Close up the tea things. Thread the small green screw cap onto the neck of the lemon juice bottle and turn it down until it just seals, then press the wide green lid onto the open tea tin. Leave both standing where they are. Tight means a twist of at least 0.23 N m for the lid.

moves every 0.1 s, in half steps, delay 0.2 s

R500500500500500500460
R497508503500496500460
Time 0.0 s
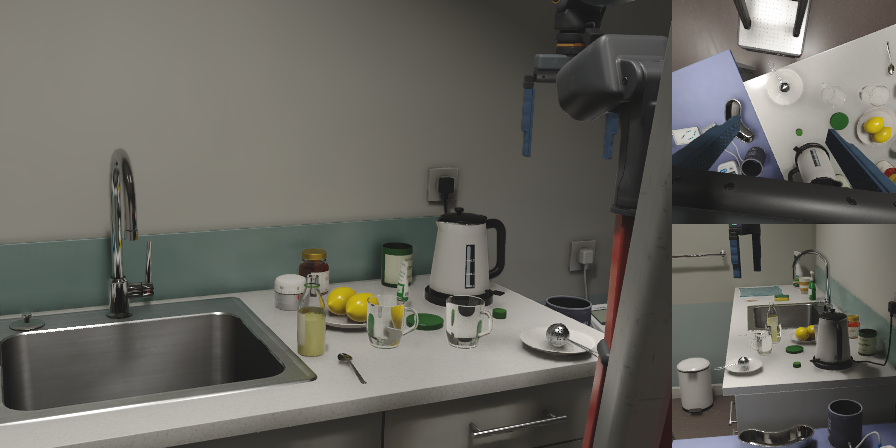C512 R602546603500600500400500509128e625475500

R493524508500492500460
R489548517500484500500
R484570526500476500500
R477590535500472500460
R474600538500470500465
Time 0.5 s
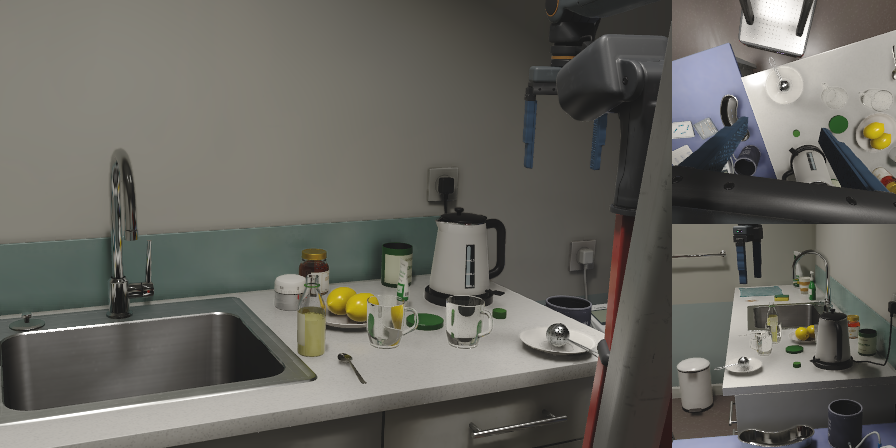C512 R600556607500600499400500498088e623476504

R473606540502468501500
R473608542502468501500
R472604538502472501500
R475592536502478501500
R481572530502486501500
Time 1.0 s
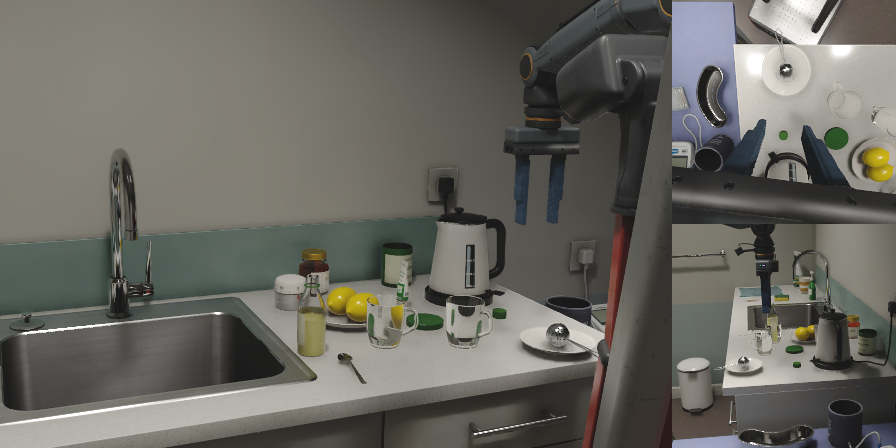C512 R592584617500600499405500470053e618482520

R487552523
R492528512502498501500
hold
hold
hold
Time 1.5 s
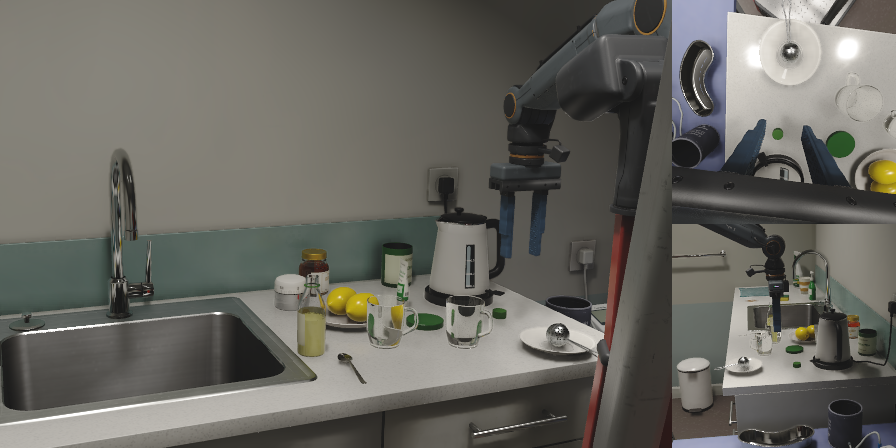C512 R589596622500600500407500463053e616486527

R500502500
R498514508
R494530519
R489554536
R488574548
R486584554
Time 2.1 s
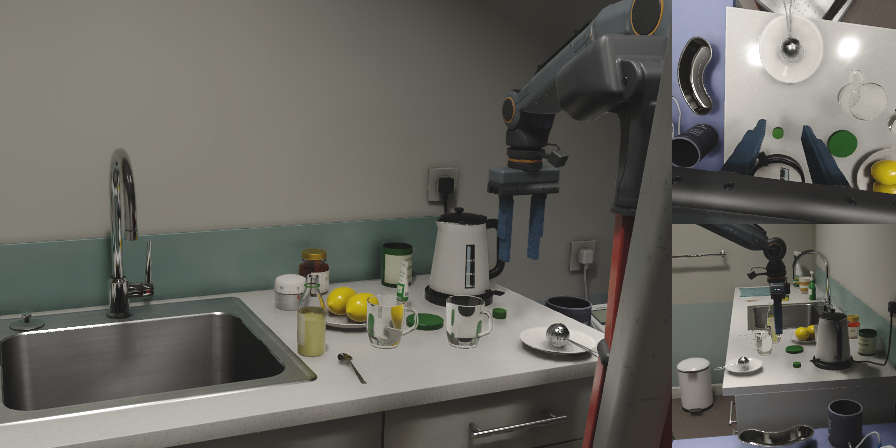C512 R588600625500600500407500463053e614490532

R487580550
R489564538
R493542525
R496518513
R499506504
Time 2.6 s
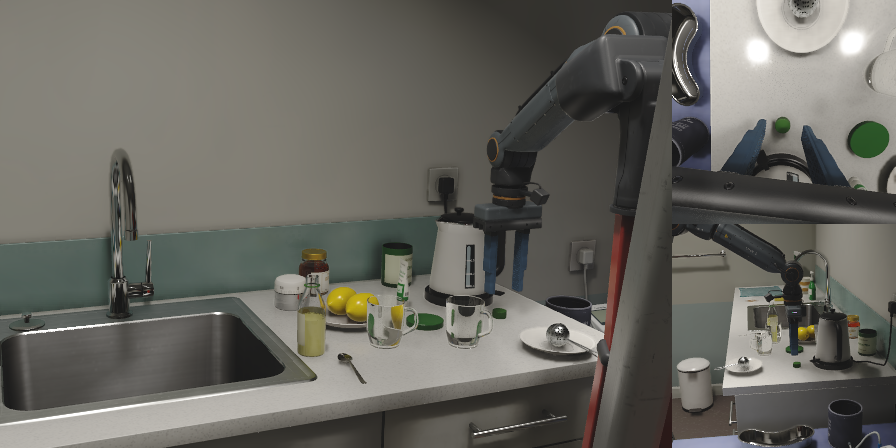C512 R585620637500600499407500464053e610502547

hold
hold
R500508500
R500520500
R500534500
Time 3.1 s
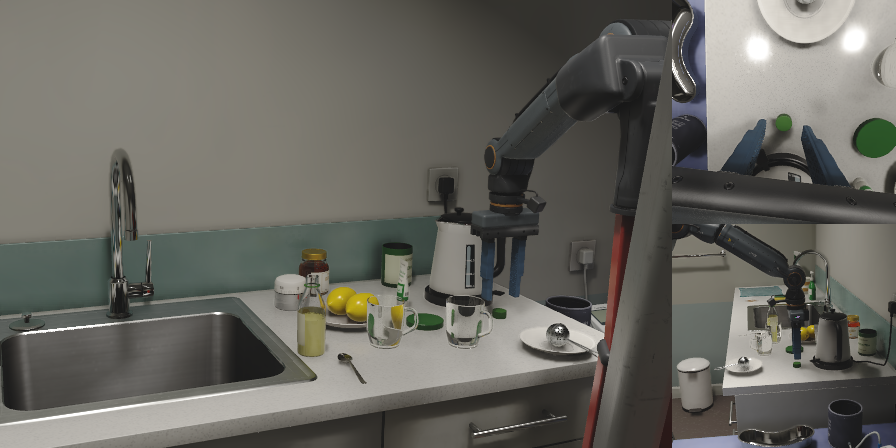C512 R585622638500600500407500464053e610502547

R500540500
R501536498
R501524498500500500460
R500512500500500500460
R499506502500500500460
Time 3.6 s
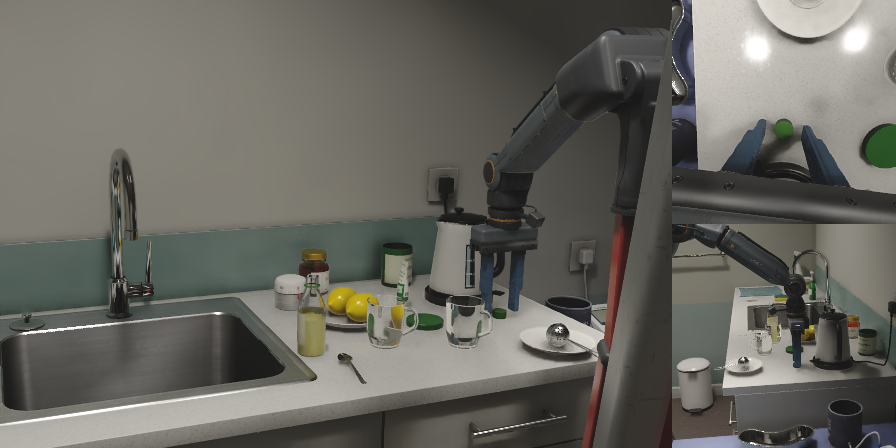C512 R585630638500600500407500464053e609505550

hold
R500502500500500500460
R500500500500500500473
hold
hold
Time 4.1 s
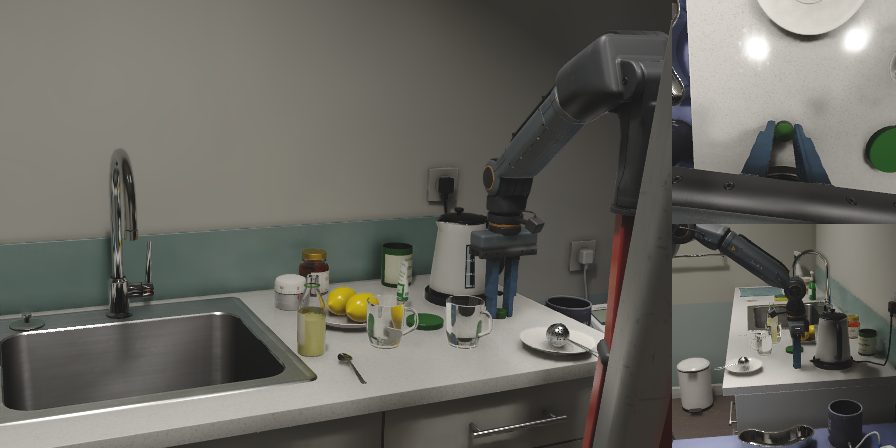C512 R584632638500600500407500464026e609506551

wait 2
R493490494
R484478489
R471464479
R457456470500498500500
R442446462500490500500
R432444455498476499500
R428446449498456499500
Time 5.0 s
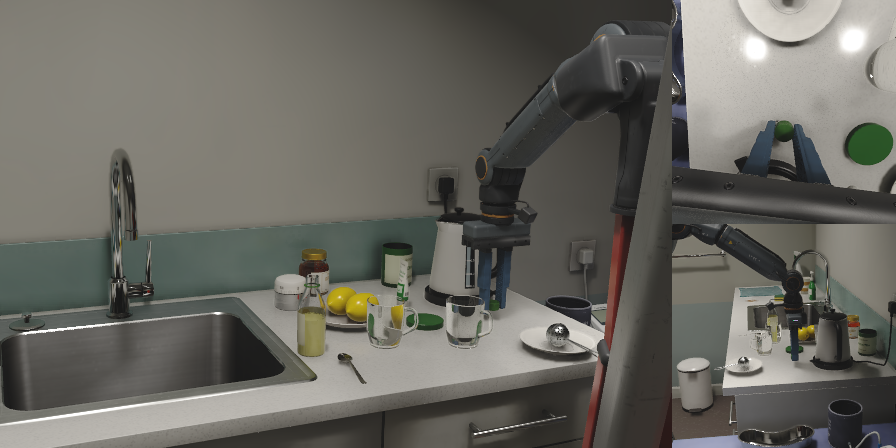C512 R577623633500600500407500462026e606500544

R424450448500438500500
R424454448499418502500
R422456447498404501500
R422460447498398499500
R419462444500394500500
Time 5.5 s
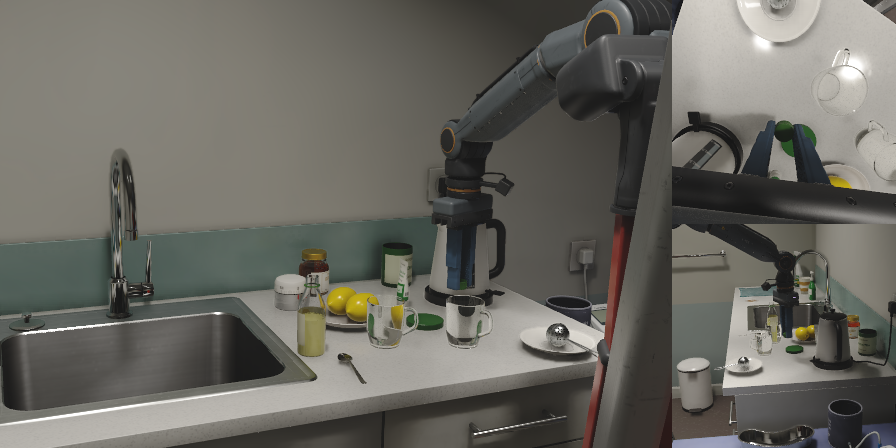C512 R557610619500600500442500419026e600493532

R419462444500392500500
R419466444498392499500
R419470444498392499500
R417468444499392502500
R415470443499392502500
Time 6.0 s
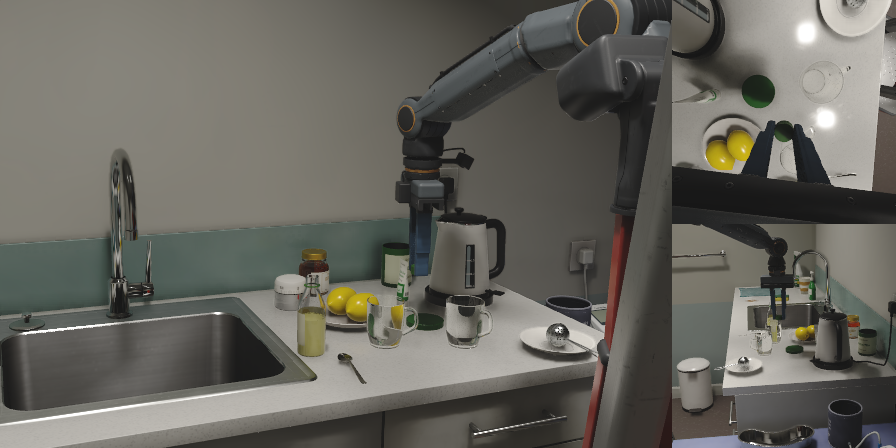C512 R535600604501600500536500407026e593491524

R417476444500396500500
R415478443500402500500
R417480444498412499500
R417486444498430501500
R420492445499450502500
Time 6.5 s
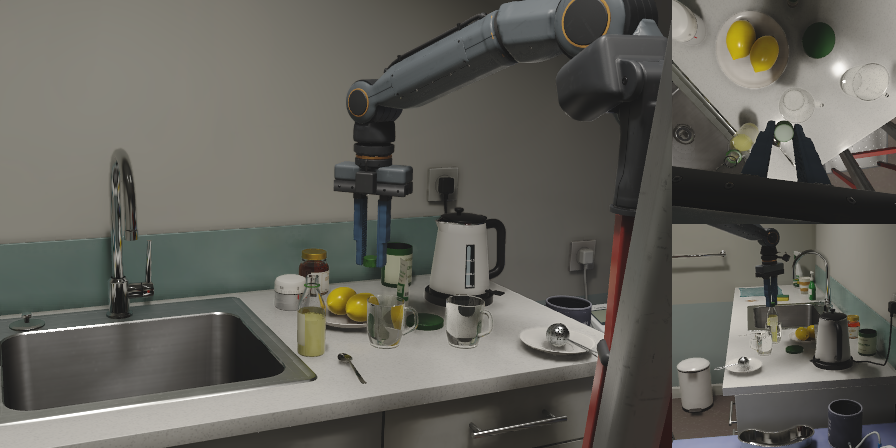C512 R512593588500600501597500476026e585492518

R434496455499472502500
R448500464
R465504477500498500500
R479504485
R489502495499500502500
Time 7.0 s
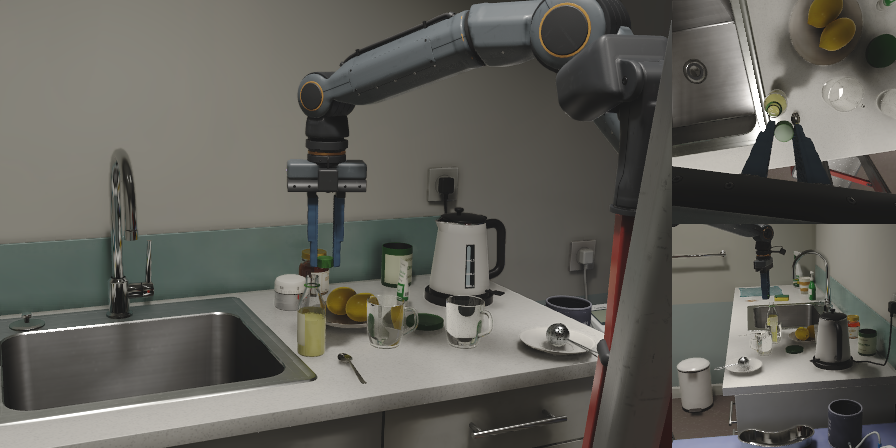C512 R495591576500600500600500509026e577495515

hold
hold
hold
R498506514
R495512530
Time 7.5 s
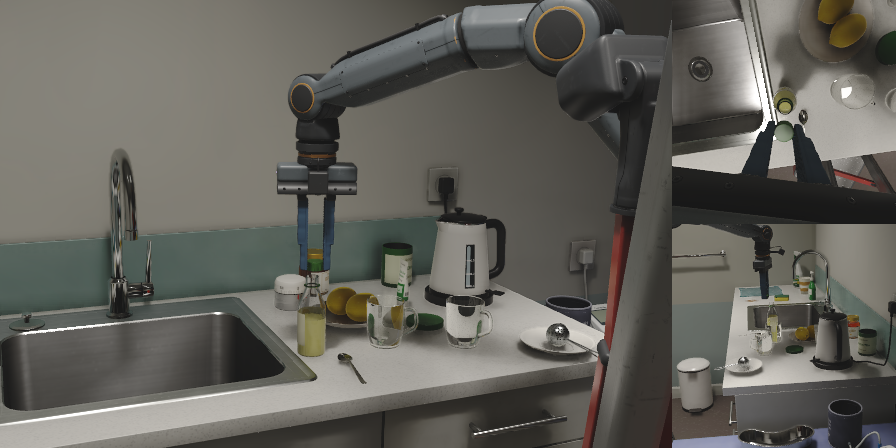C512 R492592575500600500600500509026e576495515

R495518536
R495516532
R497514518
R499510504
R501506498
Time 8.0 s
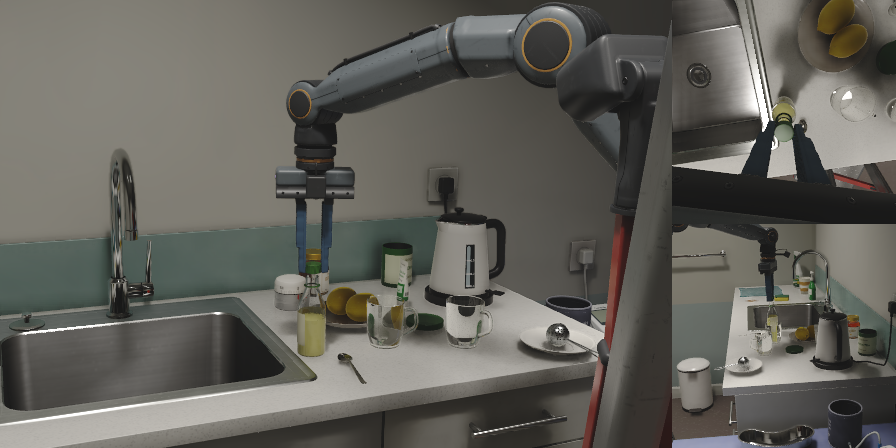C512 R491596582500600500600500509026e573500520

R501508498
R501510498
R500510500
R500512500
R500514500
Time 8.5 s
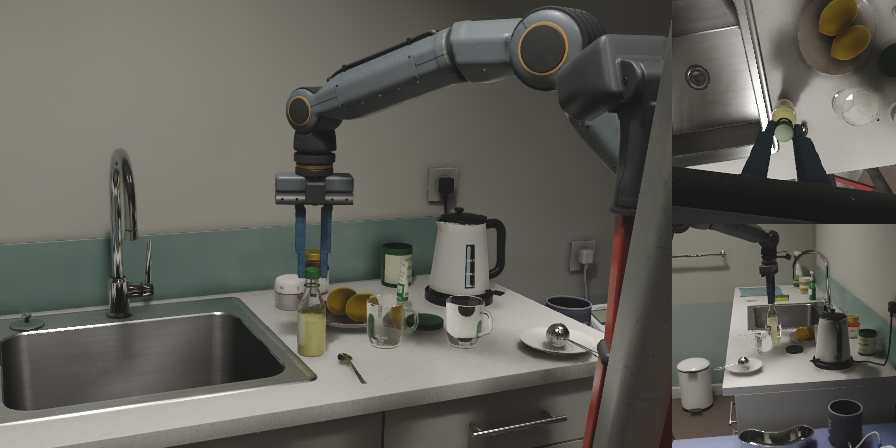C512 R491598582500600500600500509026e573500520

hold
hold
R500512500501508498500
R500514500501520498500
R500514500500538500500
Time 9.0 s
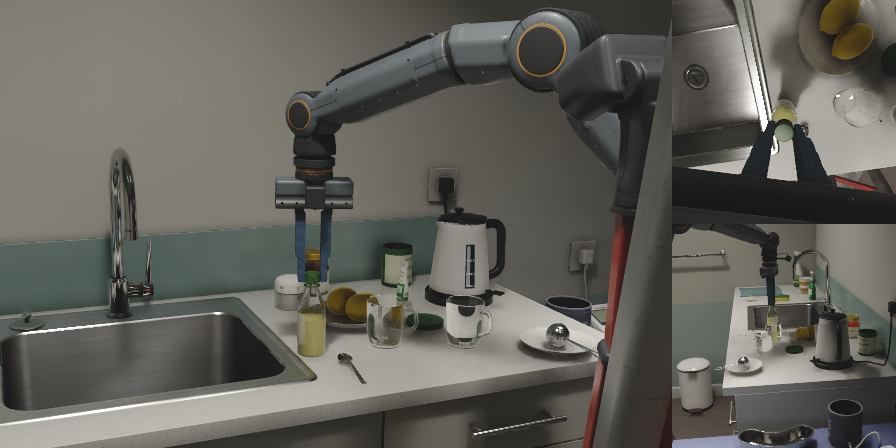C512 R491599582500600500600500508026e573501520

R502516501500556500500
R500516500500576500500
R500516500500594500500
R500516500500606500500
R500516500500614500500
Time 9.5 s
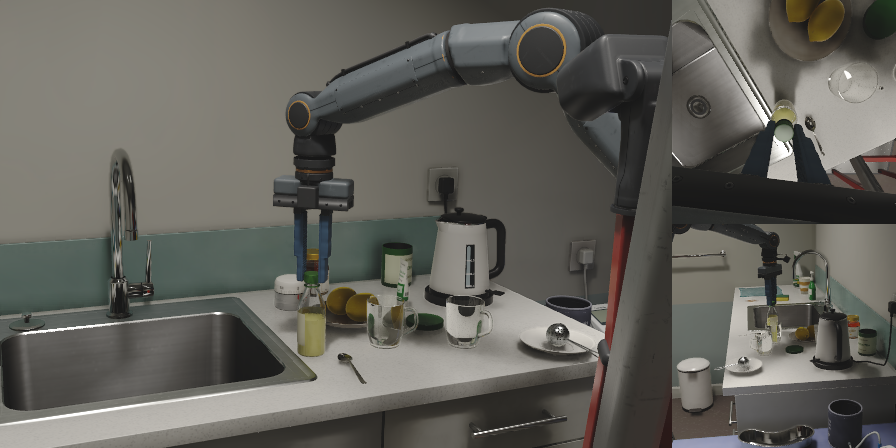C512 R491599582500600500591500459026e573501520

R500516500500614500500
R500516500500618500500
R502516501500616500500
R502516501500616500500
R502516501500618500500
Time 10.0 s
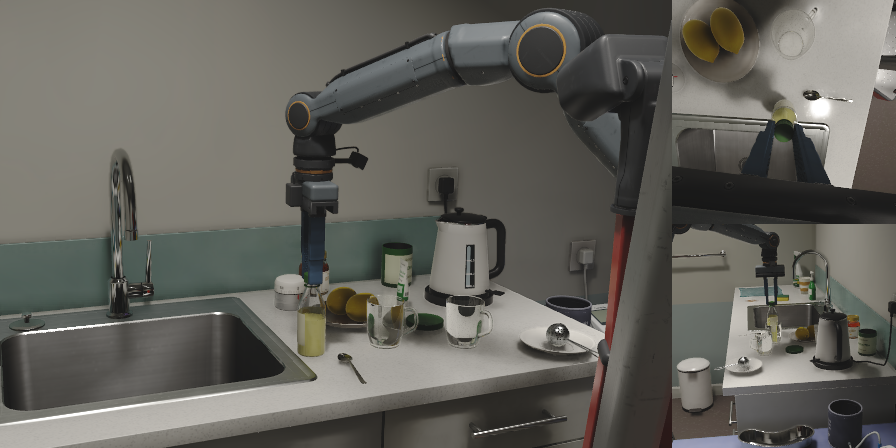C512 R491599582500600500510500401026e573501520

R502516501500616500500
R502516501500616500500
R502516501500616500500
R502518501500616500500
R502522501500616500500
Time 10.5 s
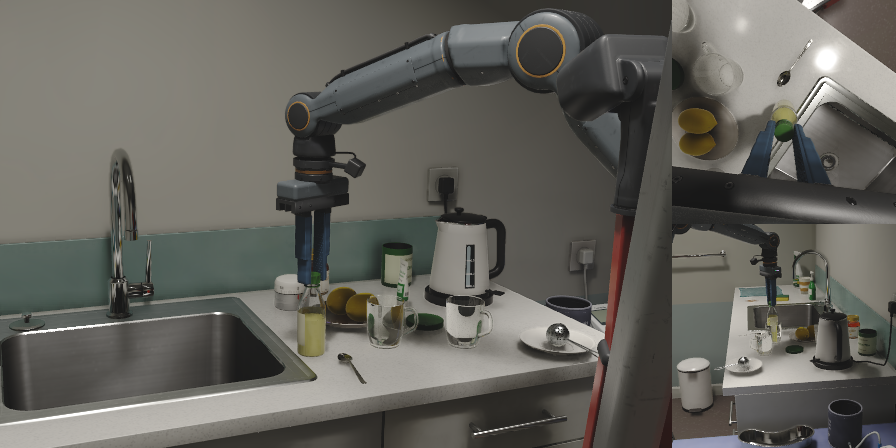C512 R491600582500600500417500444026e573501521

R502528501500616500500
R502532499500616500500
R502538499500616500500
R502540499500614500500
R501542498500610500500
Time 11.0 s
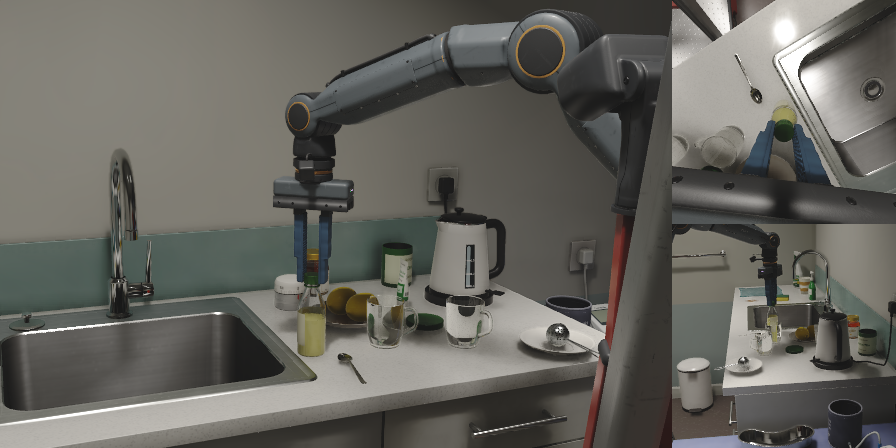C512 R491600582500600500411500545026e572501521

R501542498500604500500
R501542498500586500500
R501542498502568501500
R502540501500548500500
R502540501500530500500
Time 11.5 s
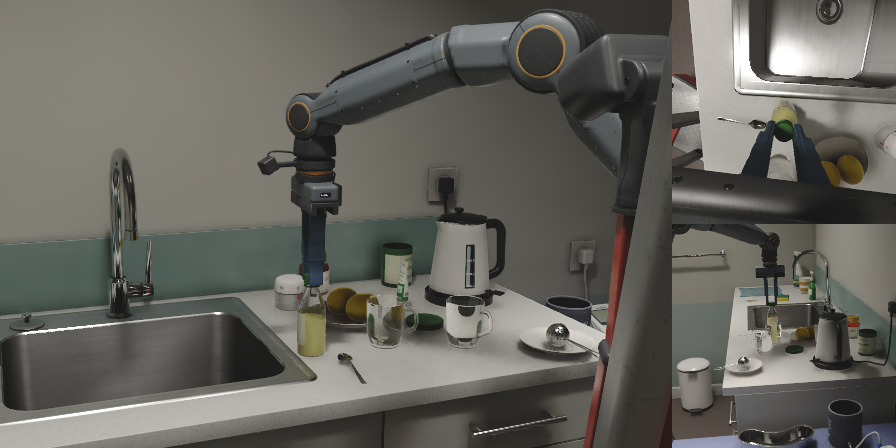C512 R491600582500600500480500598026e573501521

R500540500500514500500
R501540498
hold
hold
R501540498500516500500
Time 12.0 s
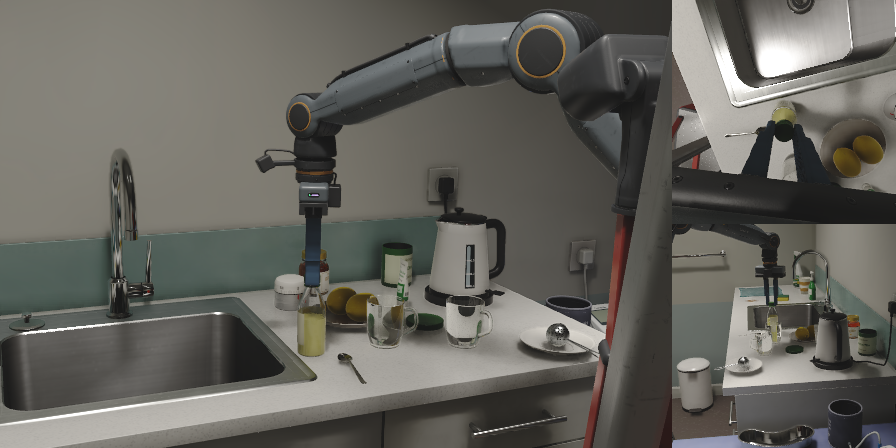C512 R491600582500600500499500600026e573501521

R501540498500530500500
R501540498500534500500
R501540498501532498500
R501540498501520498500
hold
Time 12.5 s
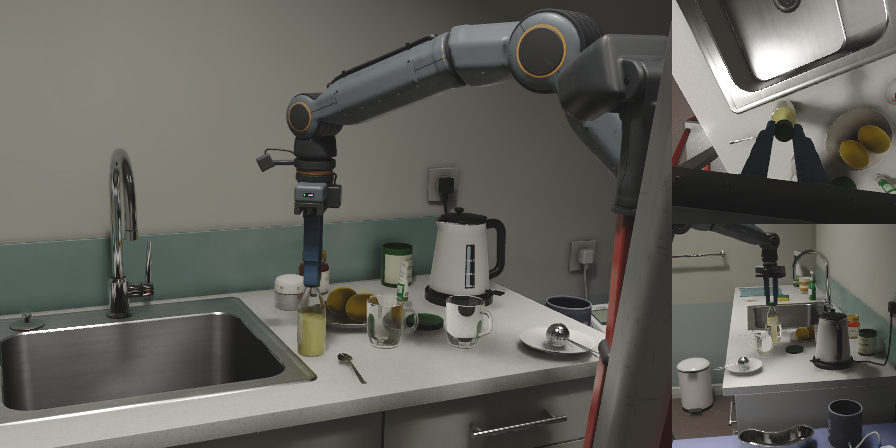C512 R491600582500600500518500598026e573501521

R501540498500504500500
hold
hold
R502522499
R502506499501500498527
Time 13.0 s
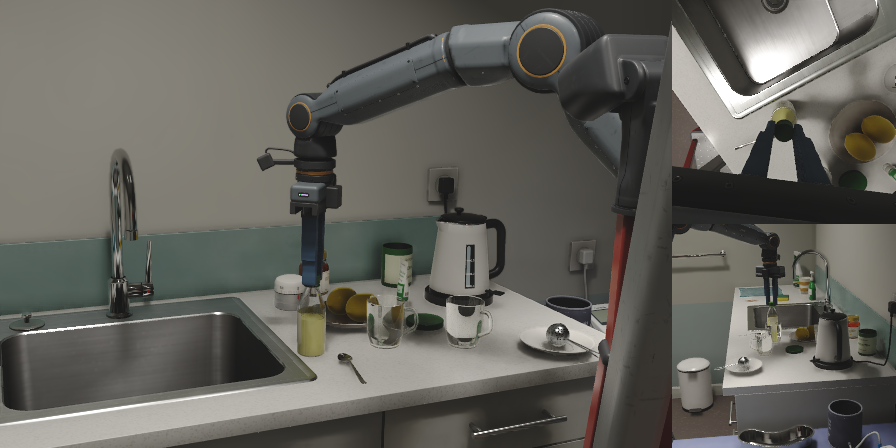C512 R491600582499600500524500597026e573501521

R502502499
hold
R500502500
hold
R500500500
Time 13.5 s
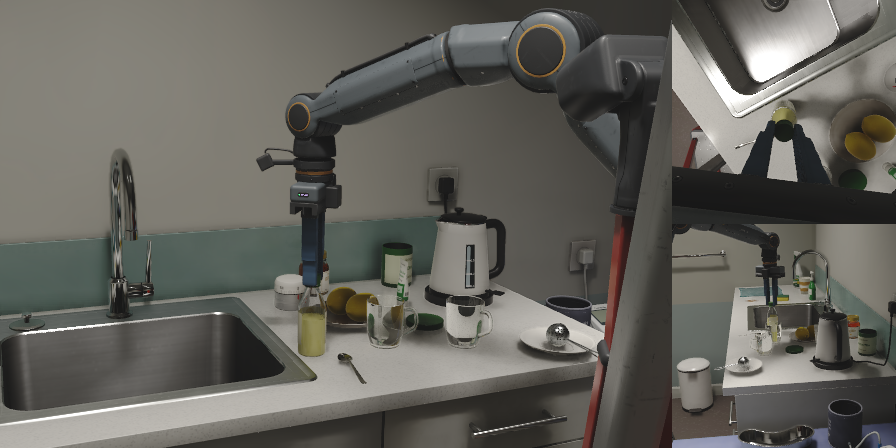C512 R491600582500600500523500597033e573501520

R500496500
R502484501
R507468504
R522450517501502502500
R541442531501504504540
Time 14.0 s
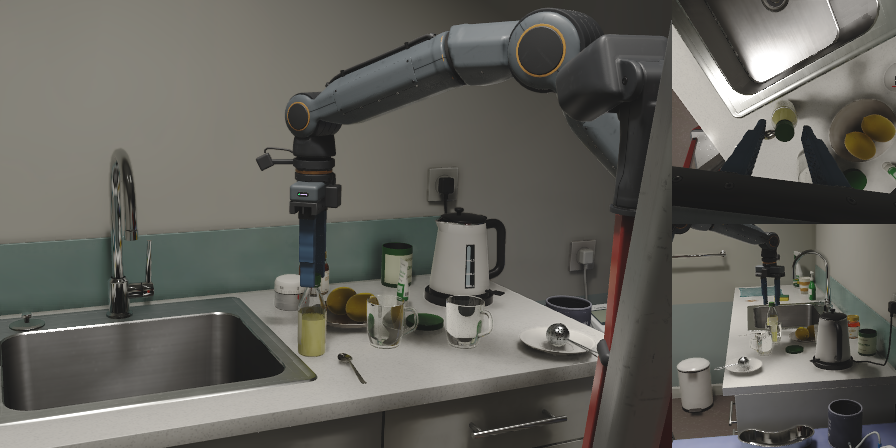C512 R492598582500600500523500597053e574500520

R565454547502508509540
R582480560504512516540
R588502568506516521540
R586516569510518524539
R584532569512520524500
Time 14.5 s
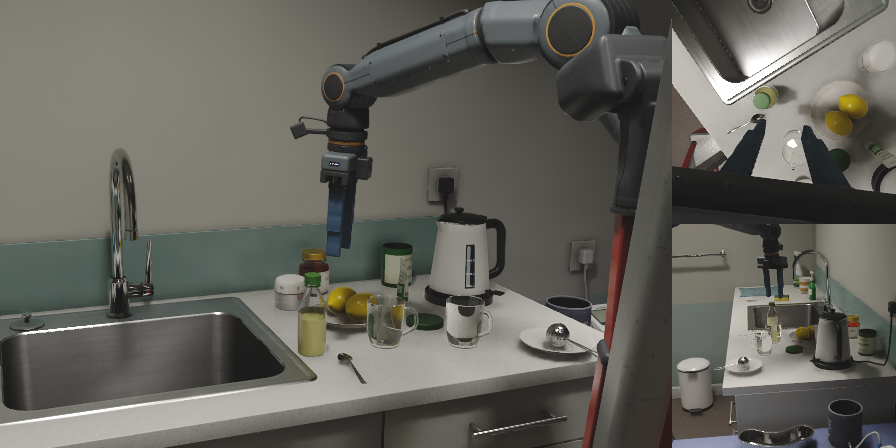C512 R507588594491600503531500595071e589491520

R584538567512520524500
R581548566512520524500
R577554563514520523500
R574562560513518520500
R569568556513516519500
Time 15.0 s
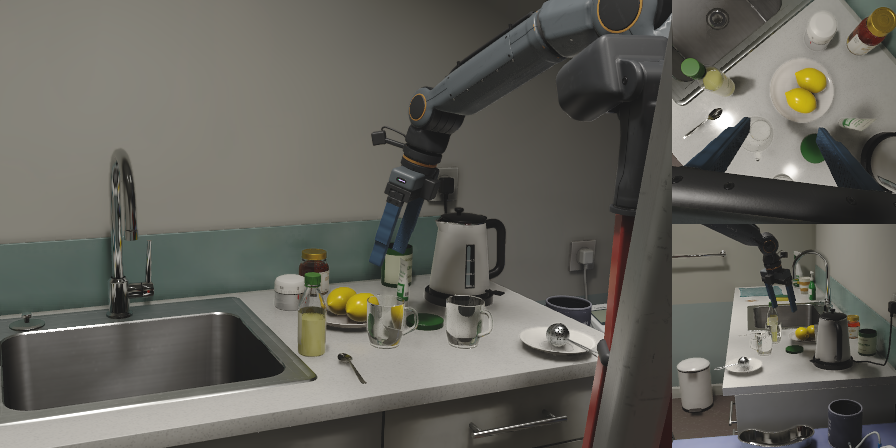C512 R529598612470594516548501588099e603486520

R555574546511512514500
R543574532506508508500
R525562520
R510542509
R503520503
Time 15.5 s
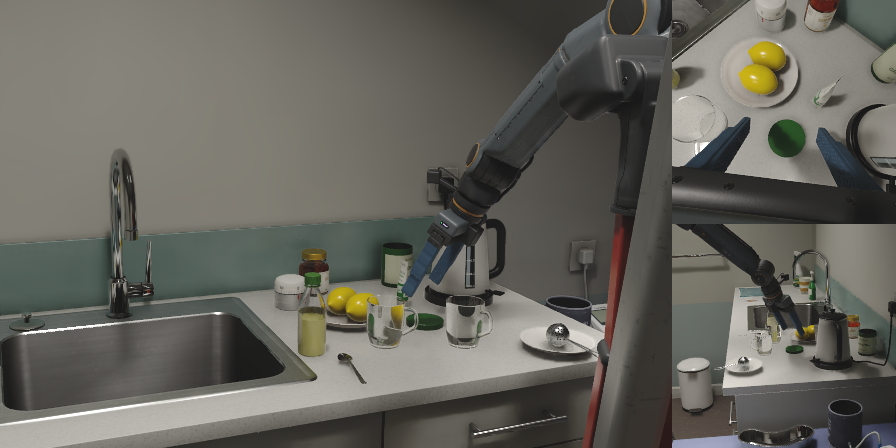C512 R544617624460588527557501582099e607490529

R502508499
hold
R498500499
hold
hold
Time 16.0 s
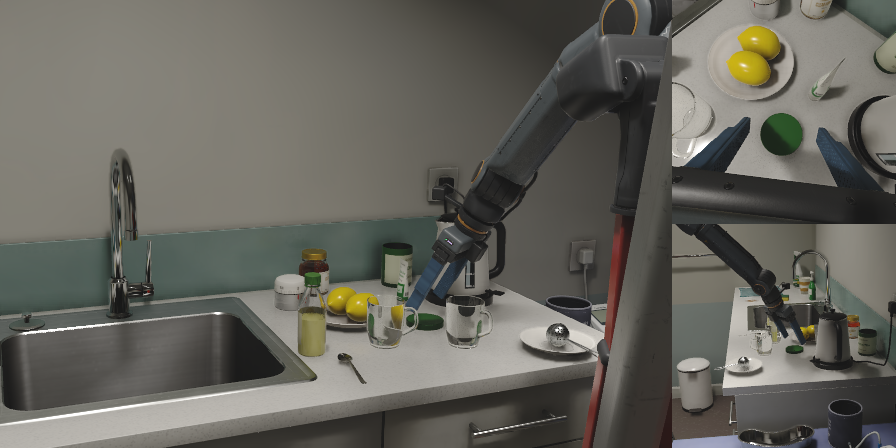C512 R545621625461588527557500582099e606490531

R500520500
R498538499
R498546501
R498538499500500500460
R499524502502500501460
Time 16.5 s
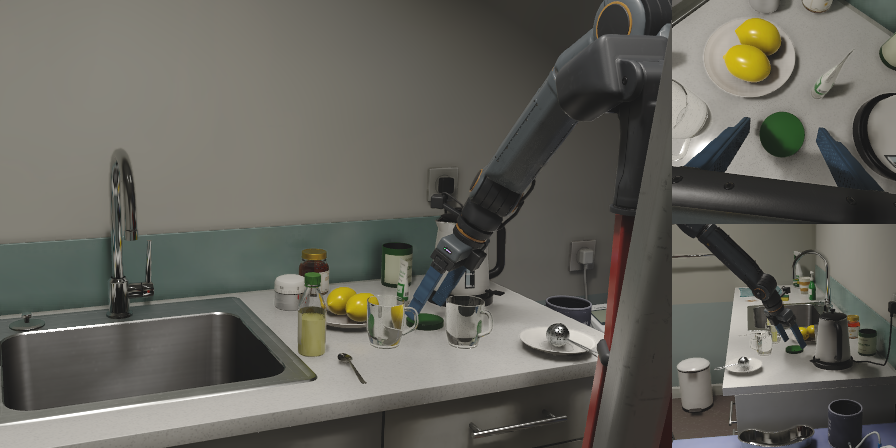C512 R545627625461588527557500582099e605493534

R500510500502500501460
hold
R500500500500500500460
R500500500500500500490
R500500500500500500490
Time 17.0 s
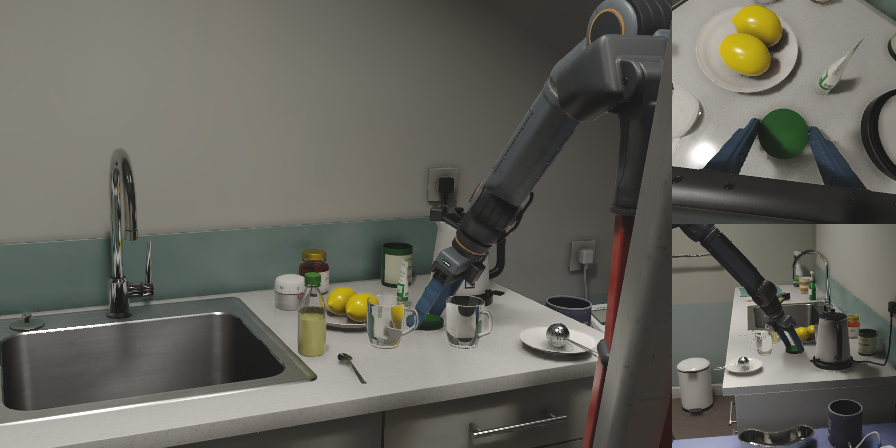C512 R545630625461588528557500582074e604494536

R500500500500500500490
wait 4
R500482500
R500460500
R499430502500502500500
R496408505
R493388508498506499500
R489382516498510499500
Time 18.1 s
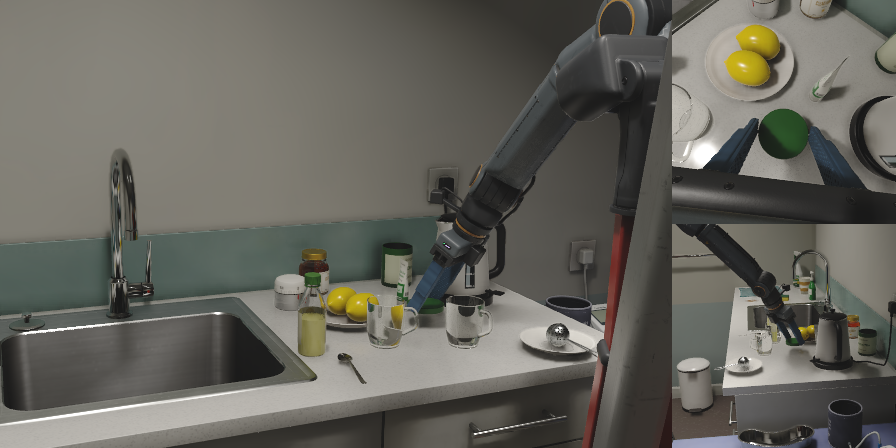C512 R544616626461587529558500581076e607489529

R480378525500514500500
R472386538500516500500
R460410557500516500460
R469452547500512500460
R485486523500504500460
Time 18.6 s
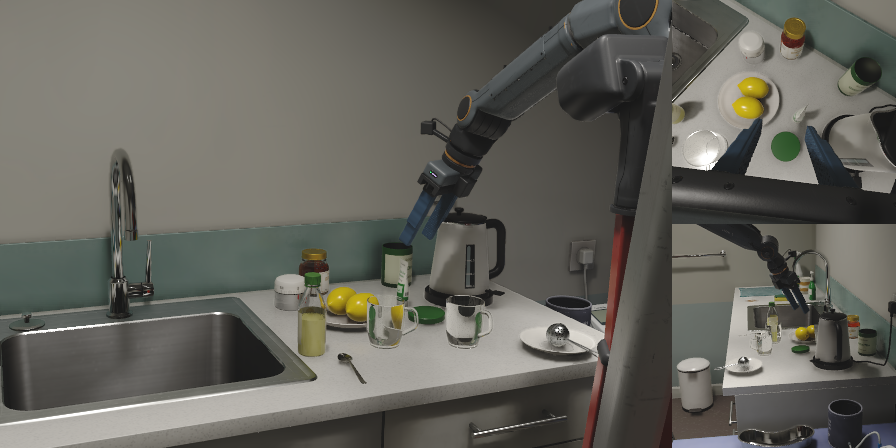C512 R538587634465588532568500574064e607486523

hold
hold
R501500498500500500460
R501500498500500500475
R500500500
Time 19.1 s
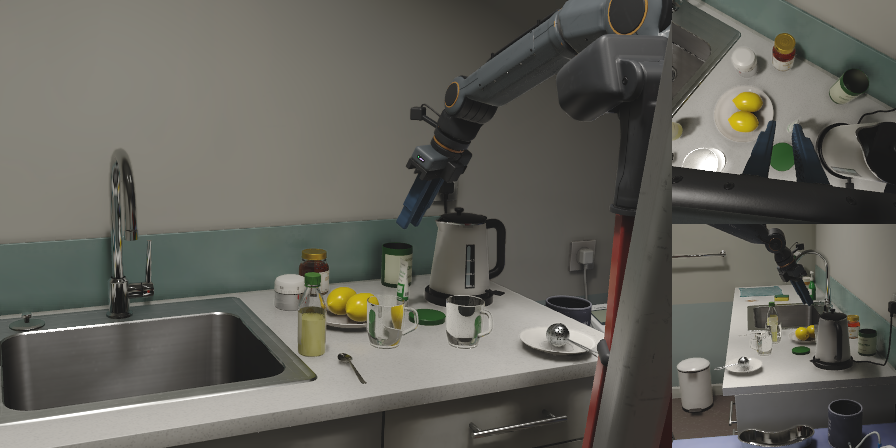C512 R536585637465588533569500572024e606487524

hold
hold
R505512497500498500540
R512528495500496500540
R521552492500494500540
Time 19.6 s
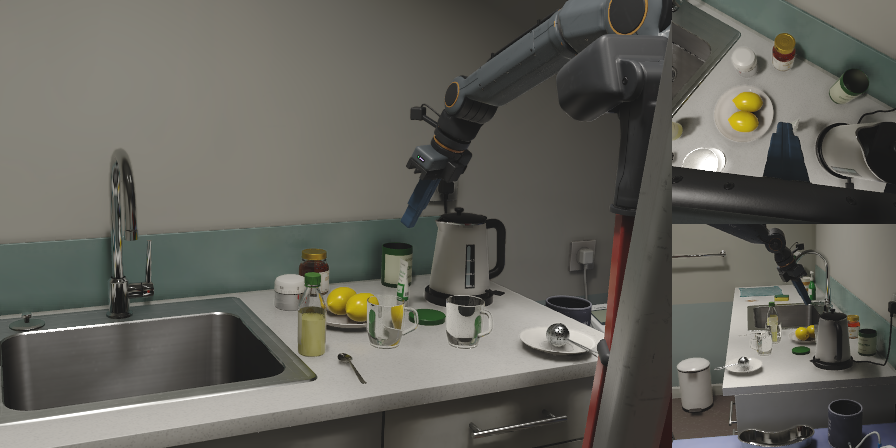C512 R536586637465588533569500573000e606487525

R527570487500492500540
R531588486502490501540
R531596486501490502540
R527594487499490502540
R520584489500492500540
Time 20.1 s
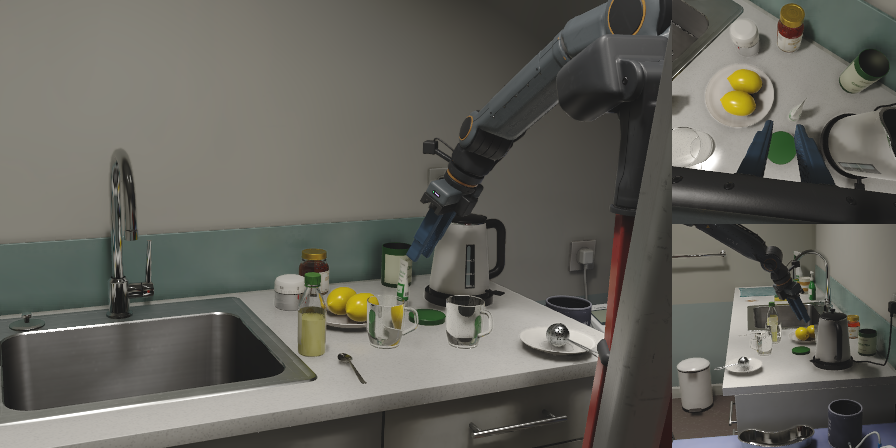C512 R543606634462587531563500578050e607489529

R512562493500496500528
R507540498
R504520499
hold
hold
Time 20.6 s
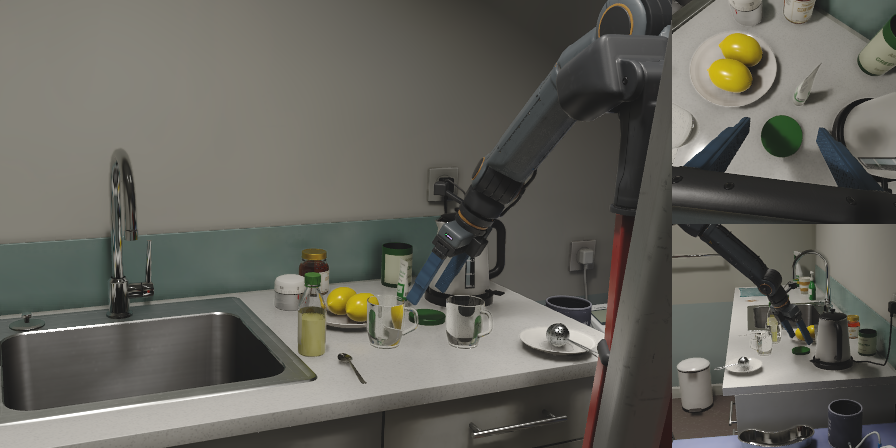C512 R546621632461587529560500580099e606493535

hold
R498518499
R498538499501498498500
R500546500
R500538500500500500460
R500524500500500500460
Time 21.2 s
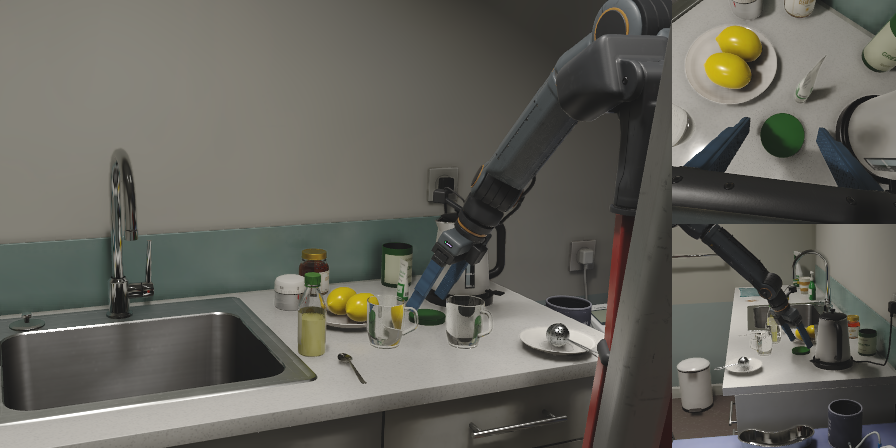C512 R546626632461588529559500580099e605495538

R500512500500500500460
hold
R500500500500500500460
R500500500500500500490
R500500500500500500490
